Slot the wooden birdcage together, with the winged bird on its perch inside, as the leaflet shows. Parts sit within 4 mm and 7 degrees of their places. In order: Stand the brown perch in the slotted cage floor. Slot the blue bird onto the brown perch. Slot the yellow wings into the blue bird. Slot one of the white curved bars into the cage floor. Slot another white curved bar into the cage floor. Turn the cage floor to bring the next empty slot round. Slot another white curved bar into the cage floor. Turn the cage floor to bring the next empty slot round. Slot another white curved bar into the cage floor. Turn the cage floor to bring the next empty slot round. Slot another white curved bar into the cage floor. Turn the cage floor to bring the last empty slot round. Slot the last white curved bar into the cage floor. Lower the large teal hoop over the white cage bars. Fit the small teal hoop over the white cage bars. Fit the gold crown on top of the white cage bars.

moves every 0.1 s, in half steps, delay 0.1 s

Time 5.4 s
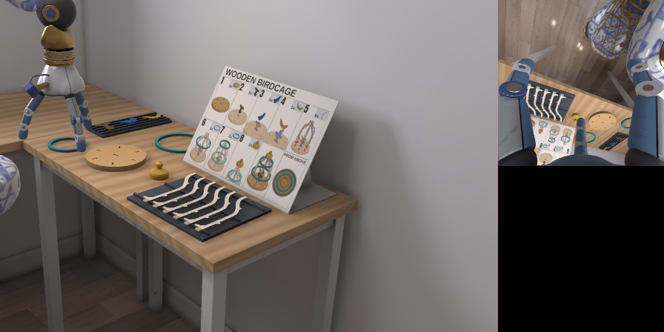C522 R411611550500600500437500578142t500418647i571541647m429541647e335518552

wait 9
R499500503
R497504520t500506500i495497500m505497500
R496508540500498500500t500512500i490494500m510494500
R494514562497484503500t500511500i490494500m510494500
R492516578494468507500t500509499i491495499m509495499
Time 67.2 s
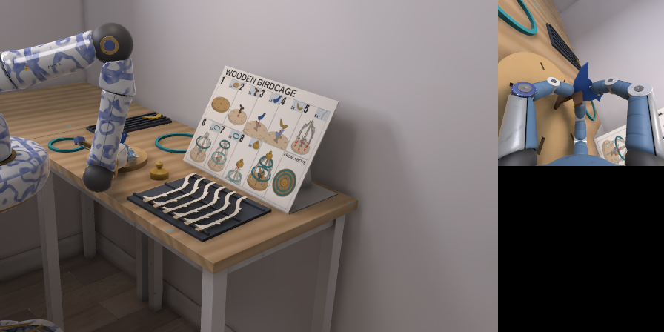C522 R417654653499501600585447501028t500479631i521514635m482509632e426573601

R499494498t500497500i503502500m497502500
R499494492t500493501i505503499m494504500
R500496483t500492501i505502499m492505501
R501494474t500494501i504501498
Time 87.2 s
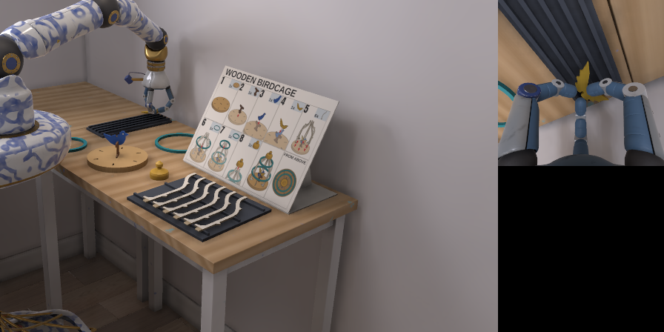C522 R431659743500600500527500596016t500484632i516509633m487507632e404565672

R500494500
hold
hold
R497490499i494496496m504500498
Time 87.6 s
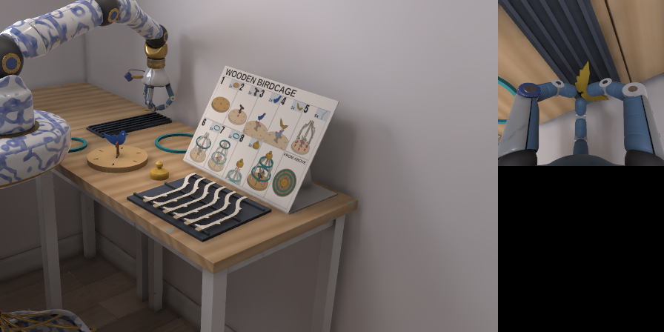C522 R431658743500600500527500596016t500484632i516509633m487507632e404564672

R497478499502502499500t500503499i492495495m505499497
R492464495515512499500t500503498i492495494
R486456491529524497500
R485458489542536499500i491495494m506498497
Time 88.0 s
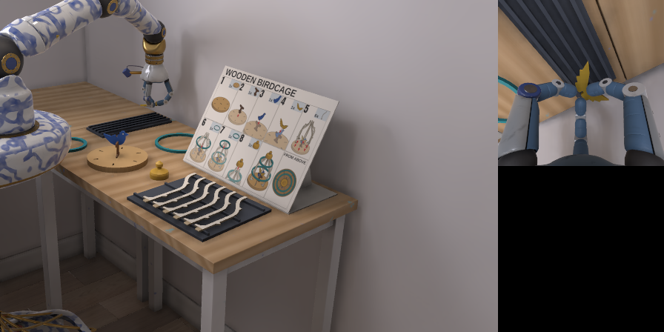C522 R430653743501600507533493594016t500485632i516509633m487507632e404558670

R486472491548546503500t500504498i490494493m507498496
R489482489550550507500
R489486489549550511500t500505497i489493492m508499496
R490486491548550518500
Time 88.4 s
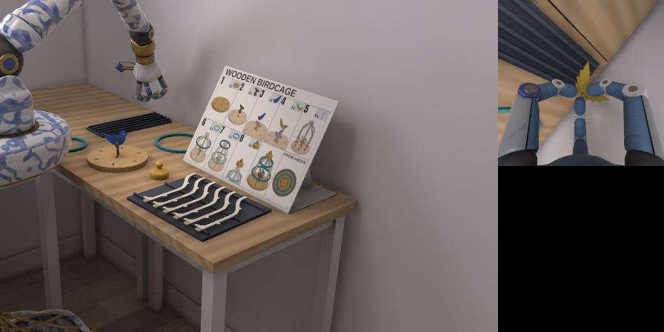C522 R427647741507592539561465571015t500485632i516509633m487505632e403539658

R493488492547550523500
R493490494545548521500
R492490495543548516500
R486488497543550505500
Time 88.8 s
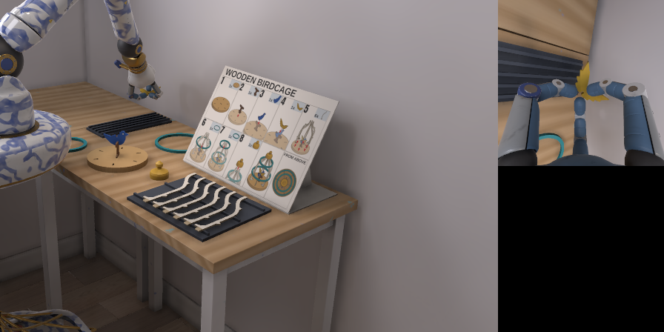C522 R425644740515575564586458530015t500485632i516509633m488505632e405533650

R484486498542554492500
R484486498540558480500
R484488498535558474500m508501496
R486490497529556465500
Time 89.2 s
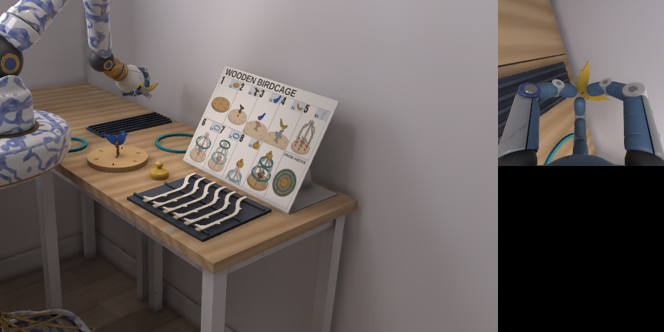C522 R423640740546552571585450482015t500485632i516509633m488505632e397533657

R487490499524556461500
R485490501520558458500
R485492501518560459500
R486492503520562462500t500504498i488492490m507501497
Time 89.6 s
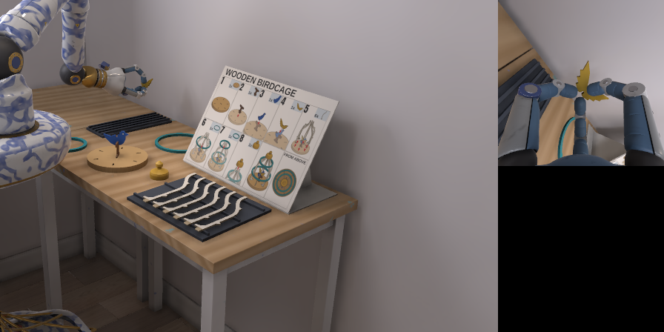C522 R422636739582523551553437443015t500486631i516509634m488506631e383545674

R486492503522562468500
R486490503527562475500
R486488503530558482500
R485484499522542490500
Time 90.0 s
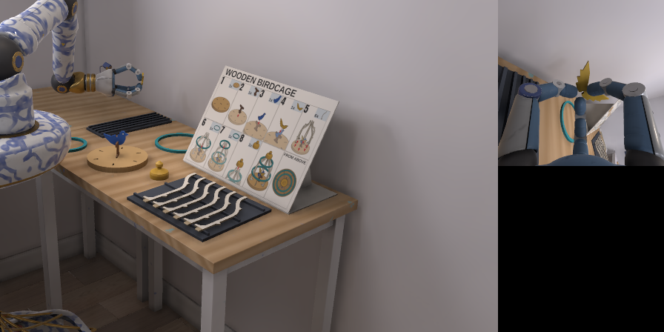C522 R420633738599499512509443418015t500486631i516509633m488505631e372565685

R485482495512522498500m507502498e479516506
R490486495
hold
Rt500503499i489492491m506503498
